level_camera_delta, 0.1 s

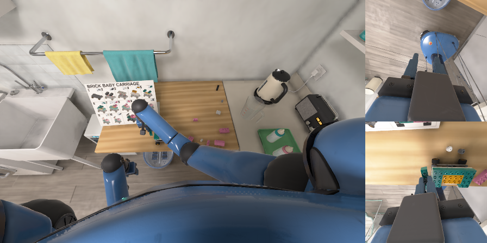R -201 713 374, -1 100 0, 97 0 23, 9. L -271 742 123, 0 100 0, 98 0 17, 40. Base. Head -10 59. Camera 833, 0 86 51, 100 0 0

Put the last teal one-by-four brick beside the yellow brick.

R521492490500460499491 L500500500 B500500500 E499500
